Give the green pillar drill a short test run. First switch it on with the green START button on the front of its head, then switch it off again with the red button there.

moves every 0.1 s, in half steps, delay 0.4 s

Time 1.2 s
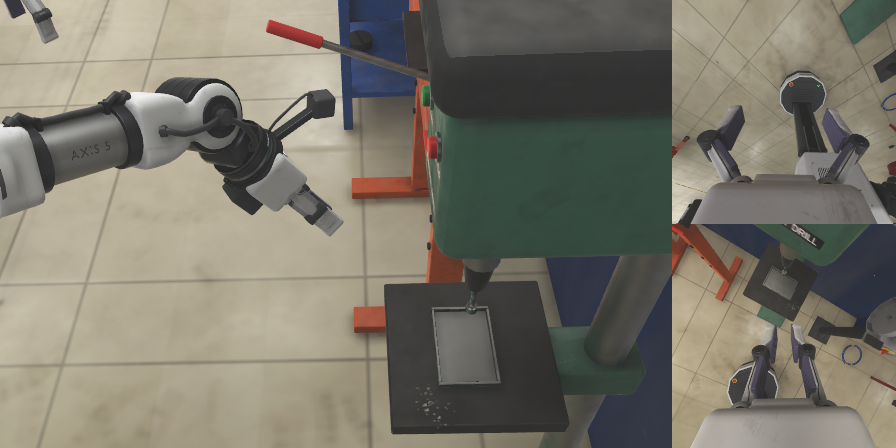C550 R490655382553583515547485413016e407591319 L369660491500600500571500429096e313594436

R516468529516516460500
R516468529516516460500
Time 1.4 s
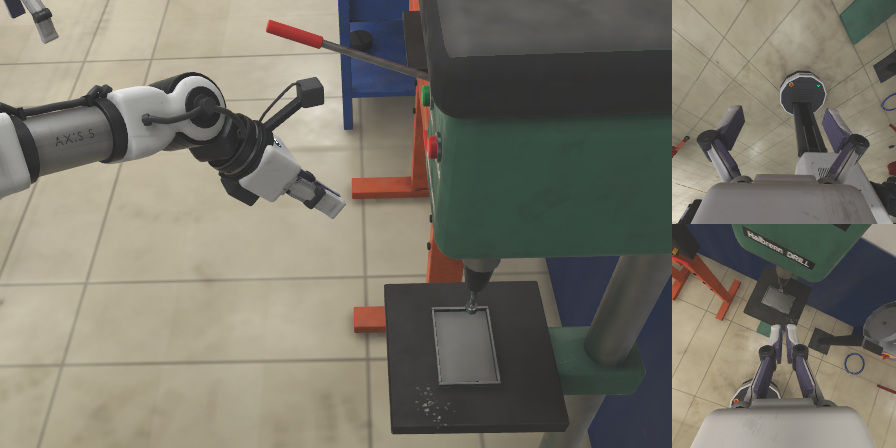C550 R491653385564575516540485410002e404590321 L369660491500600500571500429096e313594436

R516466529516516460500
R516466529516516460500
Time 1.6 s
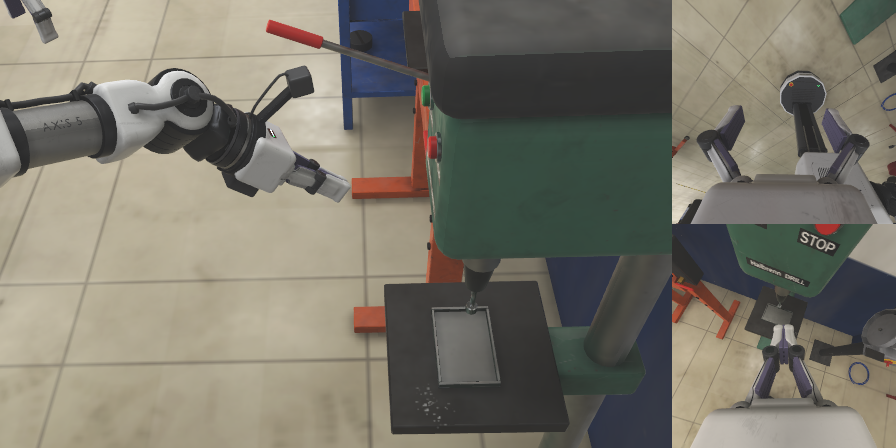C550 R493649388574566516533485407000e401589324 L368660491500600500571500429096e313594436

R516466529516518460500
R516466529516516460500
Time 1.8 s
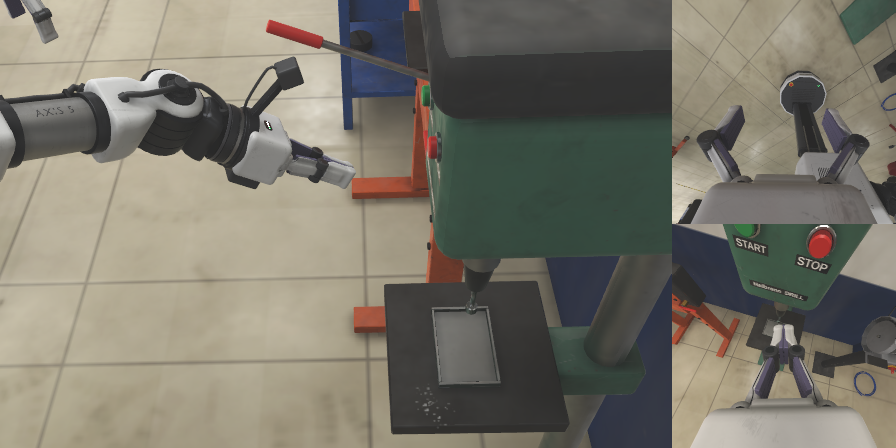C550 R495647390582555515526486404000e399589328 L369660491500600500571500429096e313594436

R516464529516516460500
R513468523515514463500
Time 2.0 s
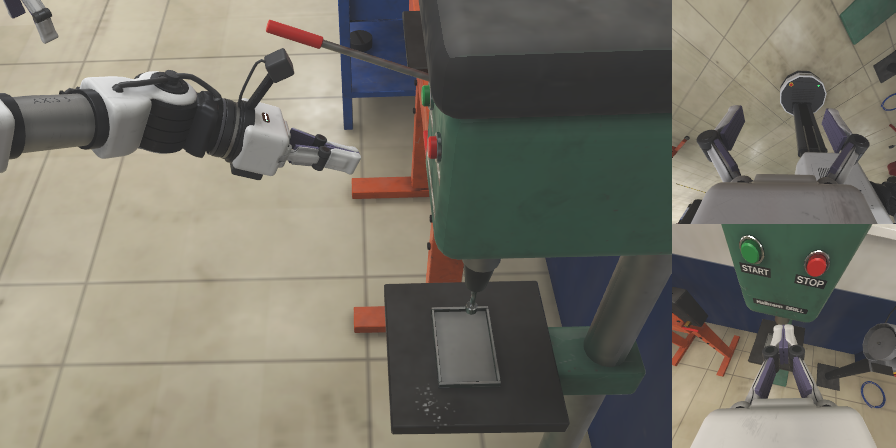C550 R497644393589544513520488403000e398589333 L368660491500600500571500429096e313594436

R509474518512512470500
R505484509509508481500
